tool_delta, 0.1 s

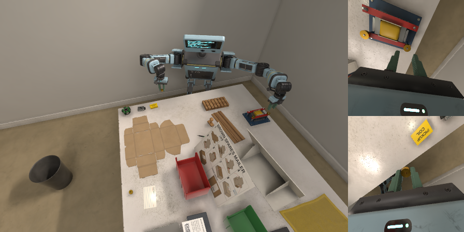R -138 951 1144, 1 100 -1, -98 1 18, 25. L 738 968 907, 0 100 -1, 94 0 34, 34. Base. Camera 1107, -2 75 66, 100 3 0

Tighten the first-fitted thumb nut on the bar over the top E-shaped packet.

R500500500500500500475 L500492492499501461500 B500500500
